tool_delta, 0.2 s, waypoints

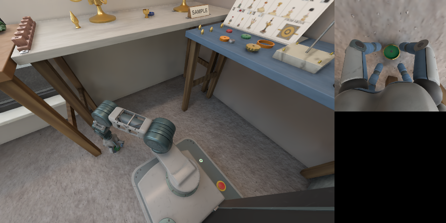R -424 927 392, 0 100 0, -99 0 -12, 70, tips 0 -44 157, 44 0 157, 0 44 157, -44 0 158. Base. Head -33 51. Camera 980, 0 77 63, 100 0 0

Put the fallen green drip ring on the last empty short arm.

R503504499500500498499t500499500i500500500m500500500r500500500 B500500500 E500500
